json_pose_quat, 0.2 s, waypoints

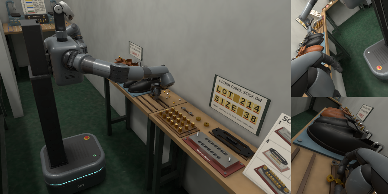R 554 -293 768, -9 14 -99, 25 96 12, 11, tips 17 27 108, 26 66 110, 6 44 75, -13 40 66. L 250 441 876, 2 0 -100, -21 98 0, 45, tips 17 -4 124, 27 -88 125, 6 -44 75, -13 -40 66. Base. Camera -140 -1425 1485, 42 77 -48, 88 -47 3
{"right": {"position": [0.554, -0.293, 0.768], "rotation": [0.054, -0.120, -0.989, -0.066], "gripper": 0.011, "thumb": [0.017, 0.027, 0.108], "index": [0.026, 0.066, 0.110], "middle": [0.006, 0.044, 0.075], "ring": [-0.013, 0.040, 0.066]}, "left": {"position": [0.250, 0.441, 0.876], "rotation": [0.009, -0.104, 0.995, -0.001], "gripper": 0.045, "thumb": [0.017, -0.004, 0.124], "index": [0.027, -0.088, 0.125], "middle": [0.006, -0.044, 0.075], "ring": [-0.013, -0.040, 0.066]}, "base": [0.000, 0.000, 0.000]}

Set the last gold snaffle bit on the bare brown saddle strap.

{"right": {"rotation": [0.053, -0.121, -0.989, -0.064], "gripper": 0.005, "thumb": [0.017, 0.032, 0.108], "index": [0.025, 0.060, 0.110], "middle": [0.006, 0.044, 0.074]}, "left": {"rotation": [0.010, -0.103, 0.995, -0.004], "middle": [0.006, -0.044, 0.074], "ring": [-0.013, -0.040, 0.067]}, "base": [0.000, 0.000, -0.001]}
